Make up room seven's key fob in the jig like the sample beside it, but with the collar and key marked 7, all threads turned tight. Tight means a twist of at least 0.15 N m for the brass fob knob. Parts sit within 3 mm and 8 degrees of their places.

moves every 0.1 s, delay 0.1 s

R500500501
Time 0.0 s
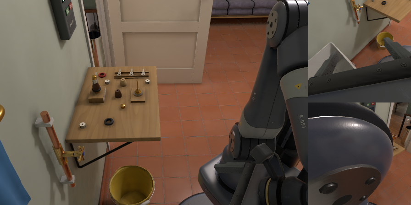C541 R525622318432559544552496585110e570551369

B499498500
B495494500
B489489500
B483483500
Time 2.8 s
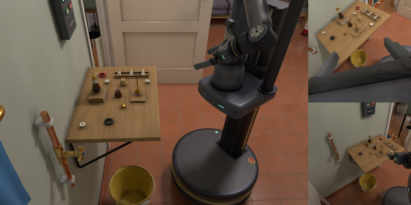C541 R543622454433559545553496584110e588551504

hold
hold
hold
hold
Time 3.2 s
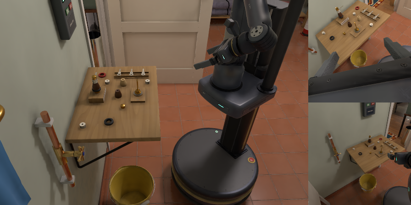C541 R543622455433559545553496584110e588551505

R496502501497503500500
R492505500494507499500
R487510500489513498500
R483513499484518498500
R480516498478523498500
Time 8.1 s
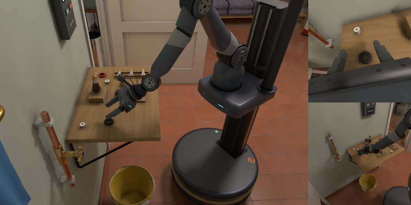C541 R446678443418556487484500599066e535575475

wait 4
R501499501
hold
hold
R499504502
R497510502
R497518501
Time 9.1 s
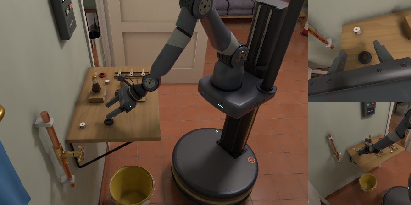C541 R446679443418556487484500599066e535575475

R498524501
R499522501
R500518501
R501512501
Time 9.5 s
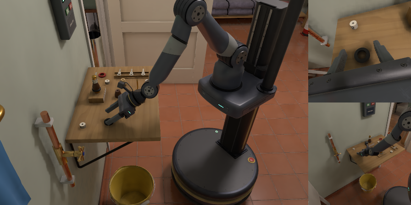C541 R445688443418556487484500599066e530581472

R501507501
R500503501
hold
hold
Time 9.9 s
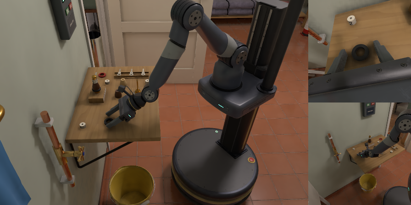C541 R445692443418556487484500599066e528584471

R501499500500500500460
R501499500500500500460
R501499501500500500460
R501499501500500500460
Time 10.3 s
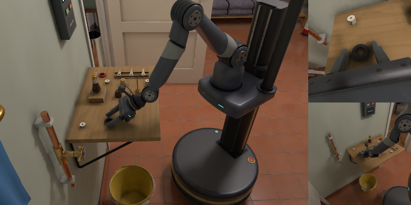C541 R445692443418556487484500599052e528584471

R501499501500500500460
R500499501500500500490
R500499501500500500490
R500499500499500500490
R501500500
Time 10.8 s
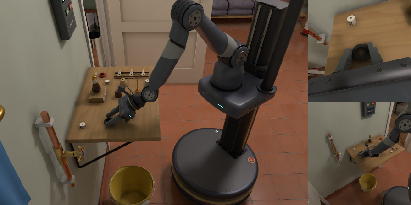C541 R445692443418556487484500599040e528584471

R501500501
hold
hold
hold
R501494501
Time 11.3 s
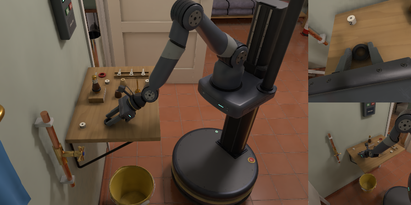C541 R445692443418556486484500599040e528584471

R501489503501500500500
R504483507502500499500
R508479512504500497500
R511480517505499494500
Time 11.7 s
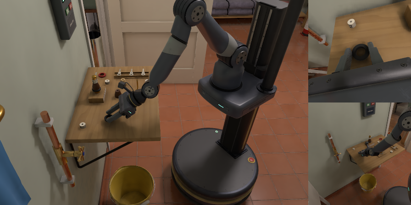C541 R446687445419557488484498599040e530581473

R514483520506498492500
R515486522506496491500
R516488522504494491500
R520487526500490491500
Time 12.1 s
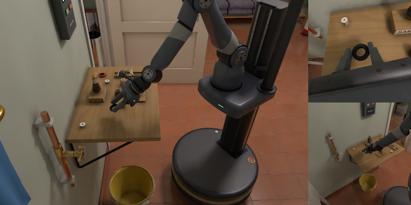C541 R452680454427567489479492597040e537571480

R523486530498488491500
R519489525498490493500
R511492515498493497500
R508495511498495499500
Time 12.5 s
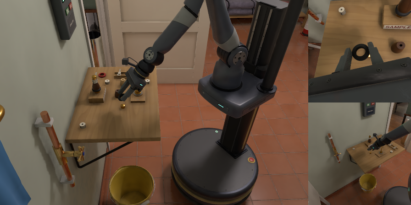C541 R460674464438575478464498593040e545563492

R508495511497496500500
R508495511497495500500
R508494511497495500500
R511493514497495500500
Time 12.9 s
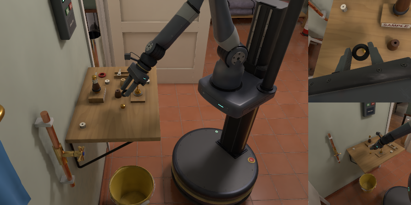C541 R463672469440574470457502590040e548561497

R513491517495494502500
R513490518494495505500
R511489518495497508500
R510490518497498509500
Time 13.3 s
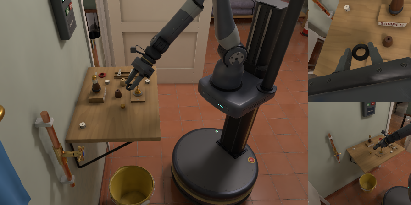C541 R468668476439569460451506587040e553559503

R510490518498499509500
R510491518498501508500
R509493518499502507500
R508495516500503506500
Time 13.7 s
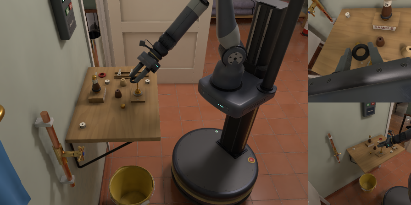C541 R473664484431559458450503587040e557557507

R508498514501503504500
R506501510
R503503506
R501503502
